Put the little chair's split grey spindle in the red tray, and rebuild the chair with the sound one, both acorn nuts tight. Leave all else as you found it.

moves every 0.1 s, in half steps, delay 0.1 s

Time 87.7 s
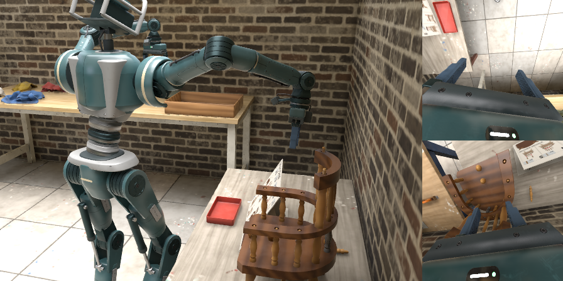C518 R567606572489598486529516594056e504528556 L429572757499600499414500551110e356528738

B515502505
B530505509
B544508512
B554509515
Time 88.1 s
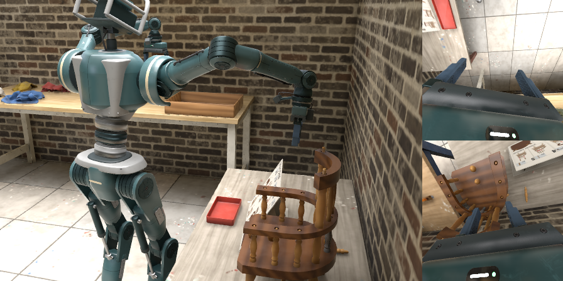C518 R571607582490599487528515595056e508528564 L429571763500600500413500550110e357528744

R501500502 B561510517
B565511518
B565512519
B563512518
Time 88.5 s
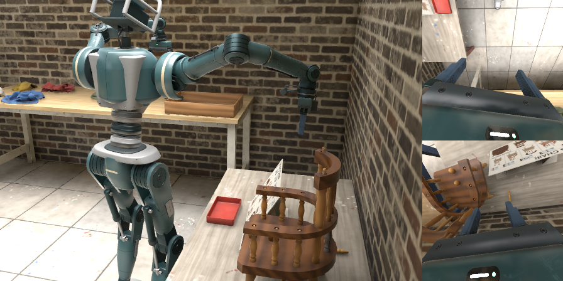C518 R584607620490599486522516596056e523528601 L432571793500600500411500545110e361528771

B558511517
B550509514
B539506512
B528504508
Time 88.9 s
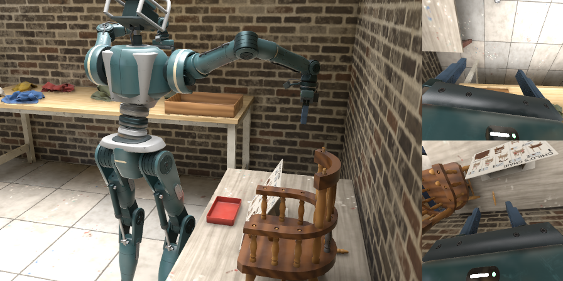C518 R592606649491599485518516597056e531528627 L433572815500600499409500541110e363528789

B514502504
hold
hold
hold
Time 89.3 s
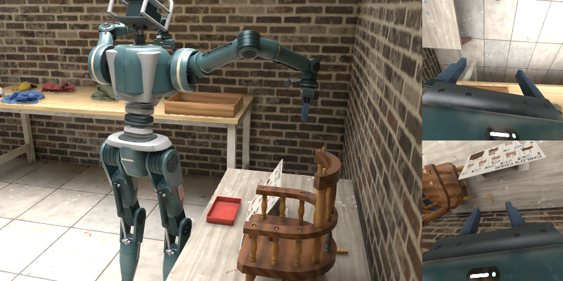C518 R593606653491599485517516597056e533528631 L433572819500600499409500540110e363528793

hold
hold
hold
hold
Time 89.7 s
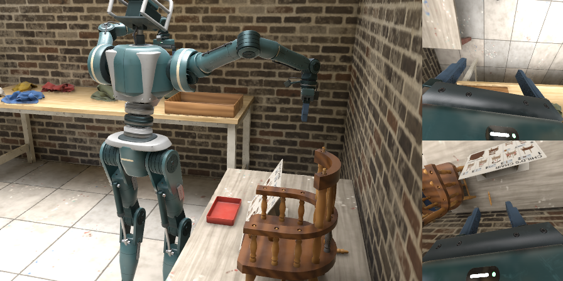C518 R593606653491599486517516597056e533528631 L433572818500600500409500540110e363528792

hold
R500506500 L500506500
R500512500e500512500 L500514500e500512500
R500522500e500524500 L500522500e500524500
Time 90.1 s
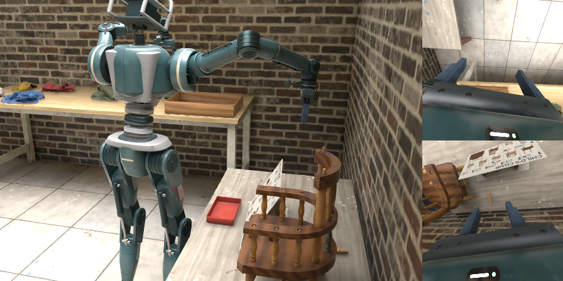C518 R593607653491599486517516597056e533528631 L433572818500600500409500540110e363528792

R500530500e500532500 L500530500e502532499
R500536500e500538500 L500536500e500538500
R500544500e500544500 L500544500e500544500
R500552500e503548501 L500550500e498548501
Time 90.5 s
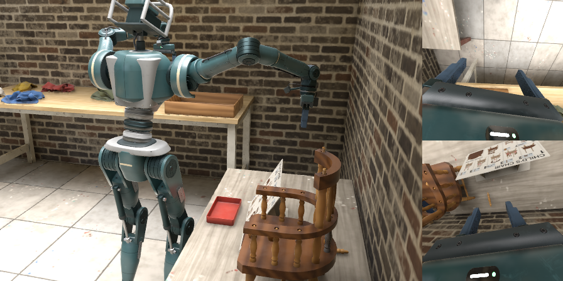C518 R593614653491599486517516597056e533534631 L433579818500600500409500540110e363534792

R500554500e503548501 L500554500e498548501
R500550500e501546502 L500550500e498546501
R500546500e500544500 L500548500e500546500
R500544500e500544500 L500546500e500546500
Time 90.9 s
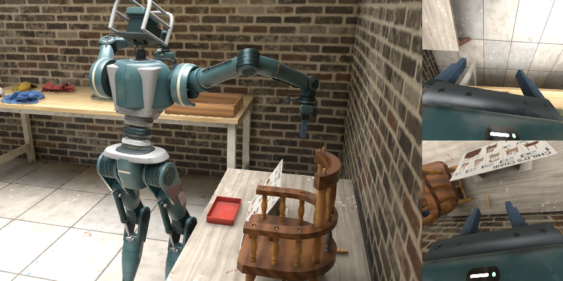C518 R593625653491599486517516597056e533544631 L433590818500600500409500540110e363544793

R500544500e500544500 L500544500e500544500
R500542500e500544500 L500542500e500542500
R500542500e500544500 L500542500e500542500
R500542500e500542500 L500540500e500542500
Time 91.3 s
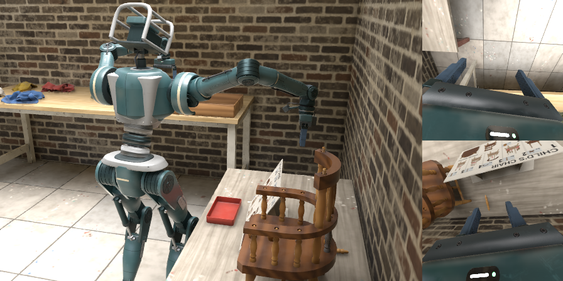C518 R593635653491599486517516597056e533556631 L433600818500600500409500540110e363555793

R500540500e500542500 L500540500e500542500
R500544500e500542500 L500544500e500544500
R500542500e500542500 L500544500e500544500
R500542500e500542500 L500542500e500542500
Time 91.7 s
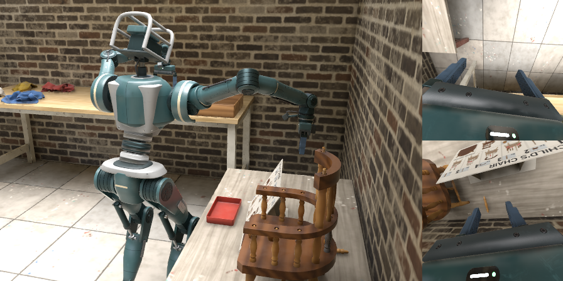C518 R593643653491599486517516597056e533562631 L433608818500600500409500540110e363562793

R500542500e500542500 L500542500e500542500
R500542500e500542500 L500542500e500542500
R500542500e500542500 L500540500e500542500
R500542500e500542500 L500542500e500542500
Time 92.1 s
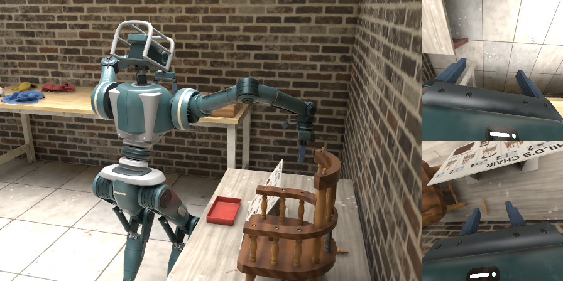C518 R593652653491599486517516597056e533571631 L433617818500600500409500540110e363571793

R500540500e500542500 L500540500e500542500
R500540500e500542500 L500542500e500542500
R500540500e500542500 L500542500e500542500
R500542500e500542500 L500542500e500542500
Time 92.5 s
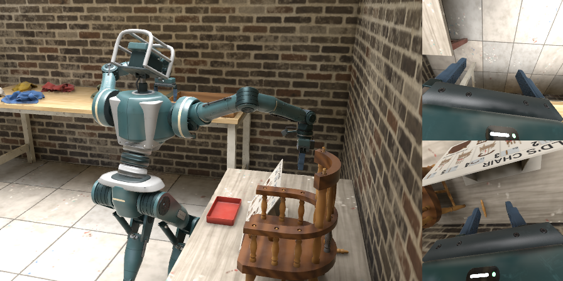C518 R593662653491599486517516597056e533582631 L433627818500600500409500540110e363582793

R500542500e500542500 L500542500e500540500
R500542500e500542500 L500540500e500540500
R500542500e500542500 L500542500e500542500
R500542500e500542500 L500542500e500542500
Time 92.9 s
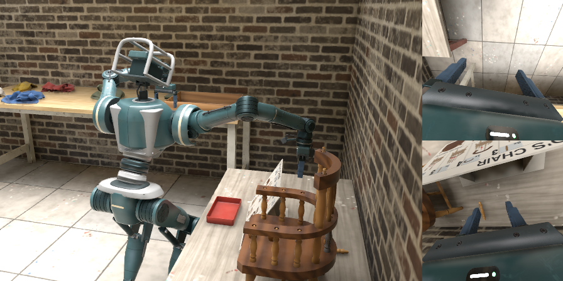C518 R593669653491599486517516597056e533589631 L433634818500600500409500540110e363588793

R500542500e500542500 L500542500e500542500
R500540500e500540500 L500540500e500540500
R500534500e498538501 L500534500e502538499
R500526500e497536499 L500526500e503534498
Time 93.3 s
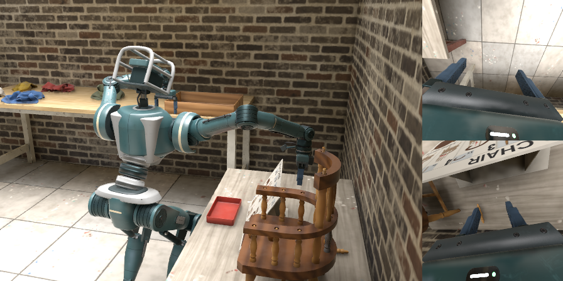C518 R593678653491599486517516597056e533597631 L433643818500600500409500540110e363597793

R500518500e497524499 L500518500e502524499
Re500512500
hold
hold
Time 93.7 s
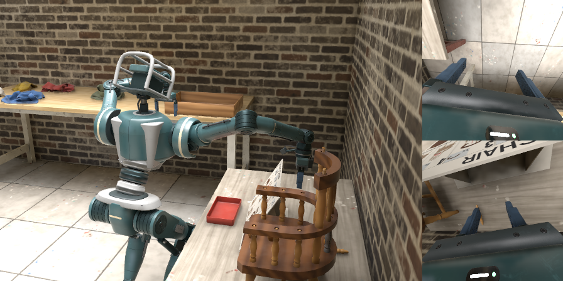C518 R593681653491599486517516597056e533602631 L433646818500600500409500540110e363602792

R499498498499510498500
R498494497498524497500
R498484492498546497500 L500502500
R495476489498566497500
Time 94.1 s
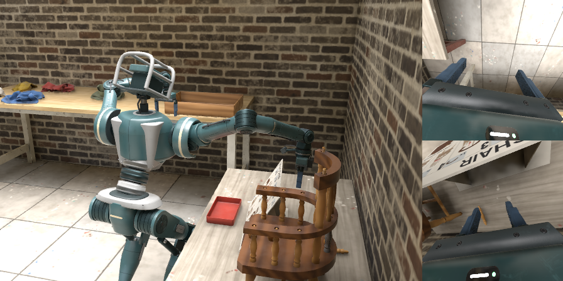C518 R593680652491599486529516594056e532602631 L433646818500600500409500540110e363602792

R493468488502586496500
R489466490506596499500
R485464490512600504500
R481466493518598510500
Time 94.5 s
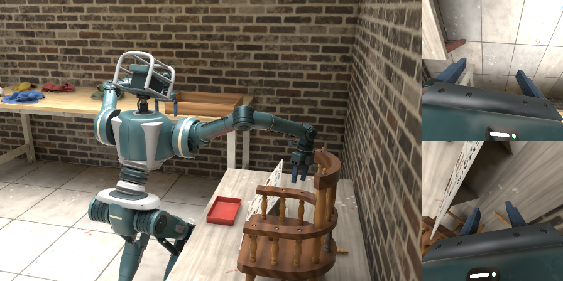C518 R591673650485599496579514560056e530598631 L433646818500600500409500540110e363602792

R472466496521596520500
R464468498526590531500
R454476502527576540500
R451486504522558545500
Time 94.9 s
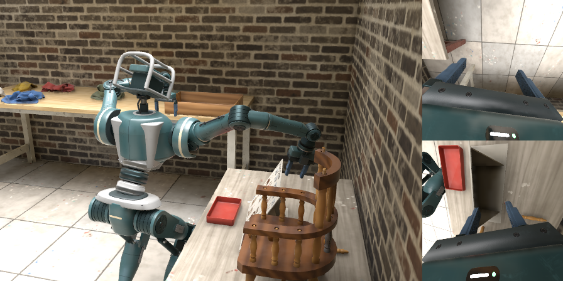C518 R584665649472592528595530497056e525597626 L433646818500600500409500540110e363602792

R455496504517536539500
R469500503509518527500
R482502501502508515500
hold
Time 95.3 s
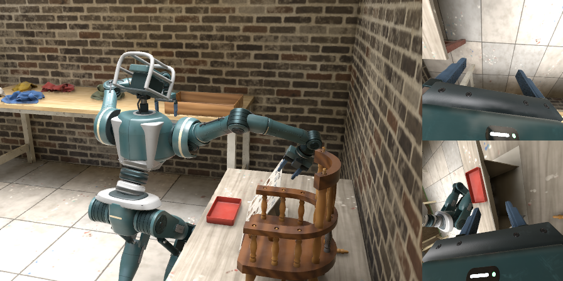C518 R577665650461582541586549483056e525599625 L433646818500600500409500540110e363602792

hold
hold
R495506503
R488516507502498499500
R481526514
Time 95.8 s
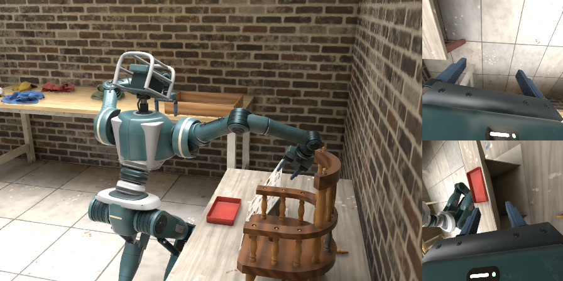C518 R576665650460582541585550483056e526599625 L433646818500600500409500540110e363602792

R478534518
R477538521501500502500
R481538519
R486532515
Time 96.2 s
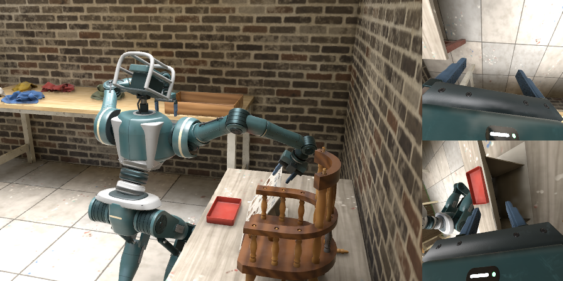C518 R572672653460582541585550484056e524599624 L433646818500600500409500540110e363602792

R488524512
hold
R498504501
hold
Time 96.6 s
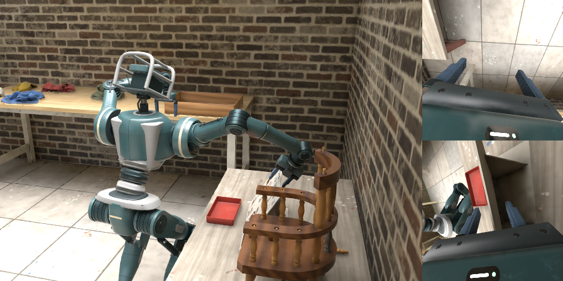C518 R569677656459581541585551484056e524600623 L433646818500600500409500540110e363602792

R500500500500500500460
R500500500500500500460
R500500500500500500460
R500500500500500500460
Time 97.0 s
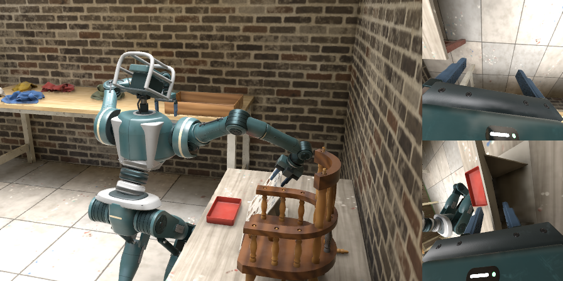C518 R569677656459581541585550484039e524600623 L433646818500600500409500540110e363602792

R500500500500500500466
hold
hold
hold
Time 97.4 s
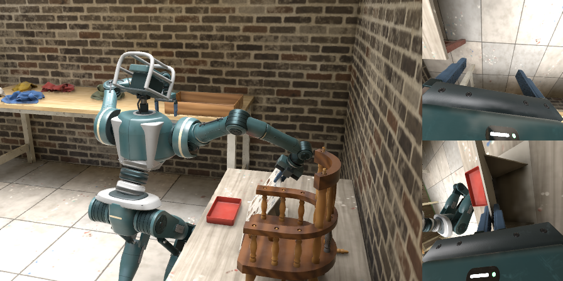C518 R569677656459581541585550484003e524600623 L433646818500600500409500540110e363602792

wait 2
R501498502
R502496508
R505494520
R508496537
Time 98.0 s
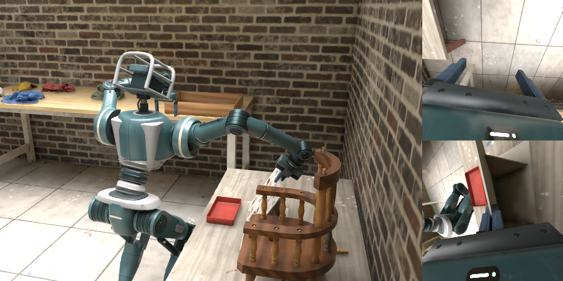C518 R570677656460582541585550484003e524600623 L433646818500600500409500540110e363602792

R515498552
R518498561
R519496566
R518496569
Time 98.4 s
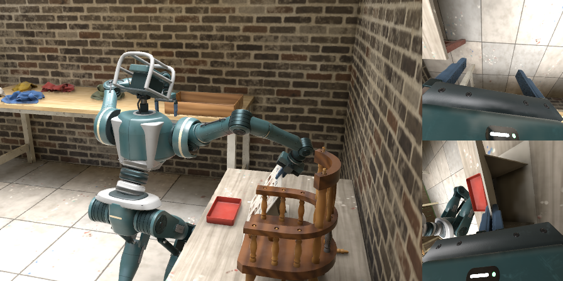C518 R572676666460582541585550484003e527601626 L433646818500600500409500540110e363602792

R518498569
R520498567502500499500
R518498569
R518498569
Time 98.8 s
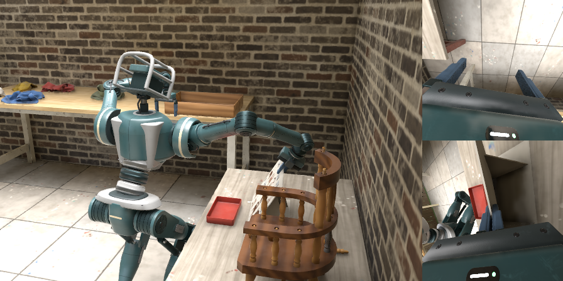C518 R576676680460582541585550484003e533604630 L433646818499600500409500540110e363602792

R518498569
R518498569
R518498569
R518498569
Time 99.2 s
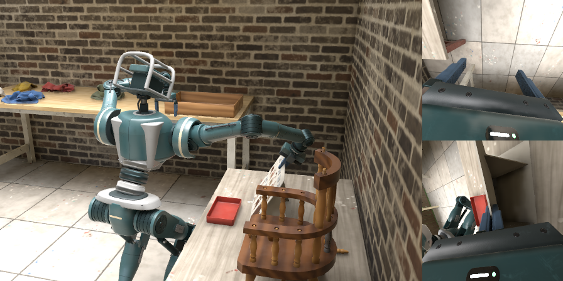C518 R580676695460582541585550484003e539609636 L433646818499600500409500540110e363602792

R518498569
R518498569
R517498567503498501500
R515498563
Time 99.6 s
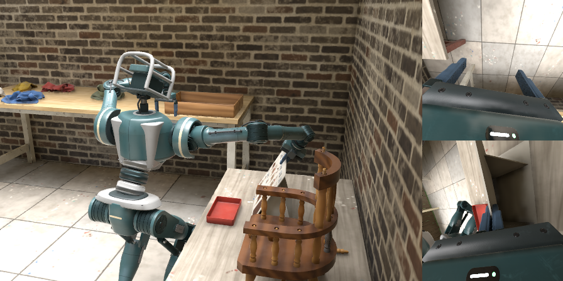C518 R583676709460582541585550484003e545618642 L433646818500600500409500540110e363602792

R513498548
R509502530503502501500
R504502514
hold
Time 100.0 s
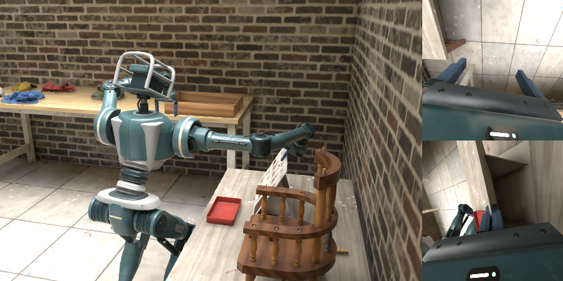C518 R586676718460582541585550485003e550633648 L433646818499600500409500540110e363602792

hold
hold
R501500502500500500527
hold
hold
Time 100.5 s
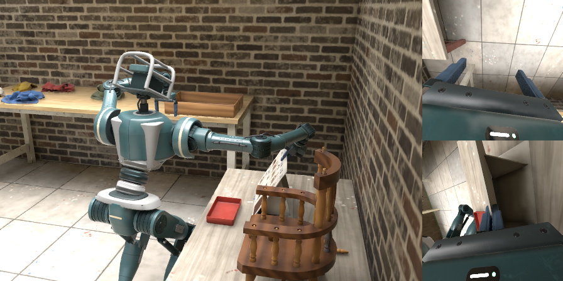C518 R586676719459582541585550485003e550634649 L433646818500600500409500540110e363602792

hold
hold
hold
R502496496
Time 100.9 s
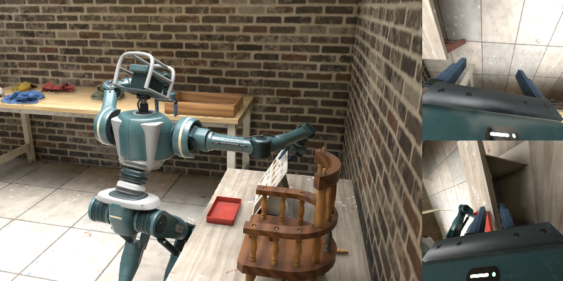C518 R586676719459581541585550485030e550634649 L433646818500600500409500540110e363602792

R506486491
R514470485
R522454478
R520442495508494490510
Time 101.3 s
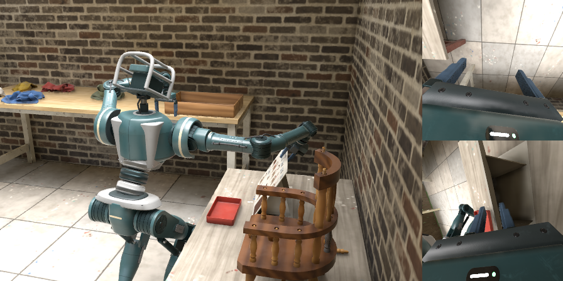C518 R588672717460582541585550484030e550634649 L433646818500600500409500540110e363602792

R508436533523484472500
R490434572540474457500
R472432596554468453500
R462432612564470459500
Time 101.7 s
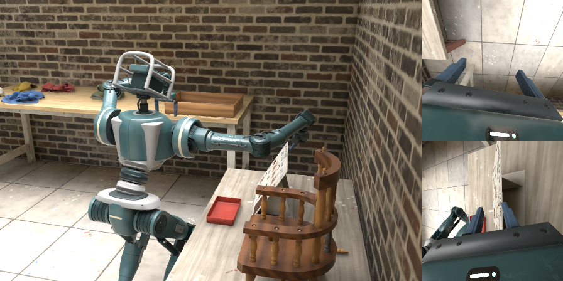C518 R589659725471580553595532504040e550632648 L433646818500600500409500540110e363602792

R458428616573474465500
R461422617578484471500
R467416616583494475500
R474412612582506485500
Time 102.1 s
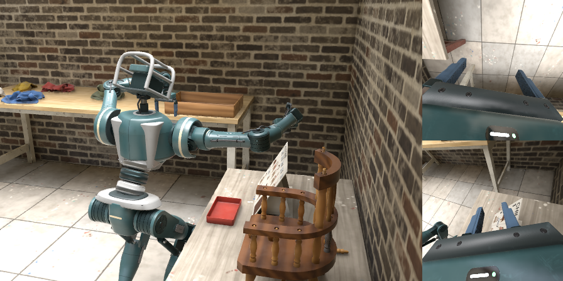C518 R580643749477550583596499528040e547625644 L433646818500600500409500540110e363602792

R476412611580514496500
R477420601568518508500
R477434586554518516500
R482452567539514518500
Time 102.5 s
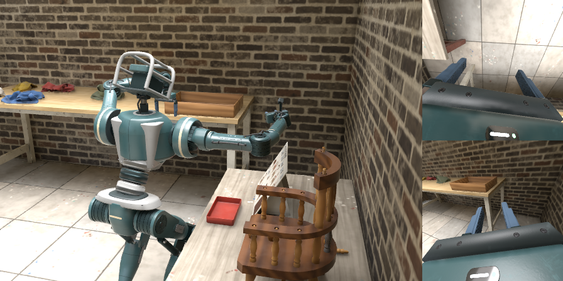C518 R575626770486502599598487514040e549631647 L433646818500600500409500540110e363602792

R487472545525510515500
R493484523513506511500
R496494509506502506500
hold
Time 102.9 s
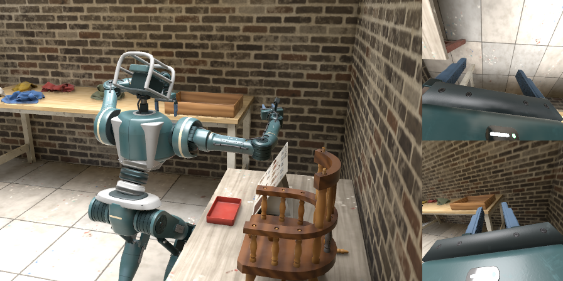C518 R573620778493486599600495506040e551638653 L433646818500600500409500540110e363602792

hold
hold
B499500497
B498502489
B496504477
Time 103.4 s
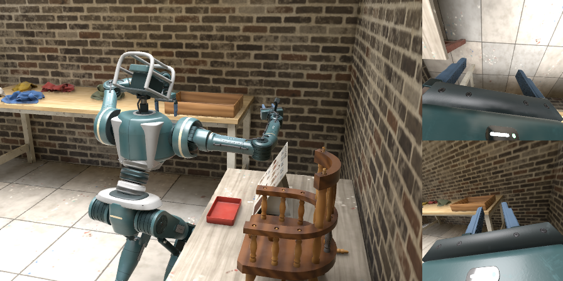C518 R573620778493485599600495506040e551638653 L433646818500600500409500541110e363602792

B494507464
B492508452
B490510442
B489512434
